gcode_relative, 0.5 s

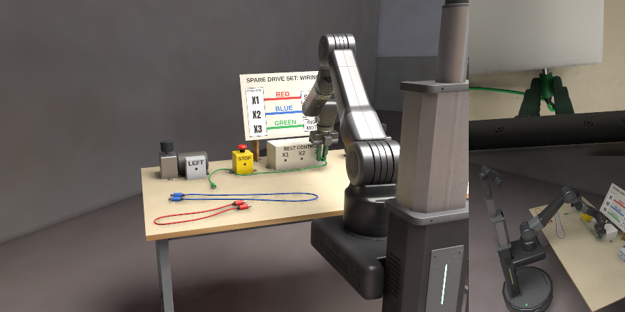R 693 -169 51, 19 -1 -98, -2 -100 0, 15. Base. Camera -822 598 509, 94 -24 -26, -25 -97 -3

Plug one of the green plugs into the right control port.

G91 G1 X15.9 Y-0.7 Z-0.3 A0.0 B0.0 C0.0 S0.0
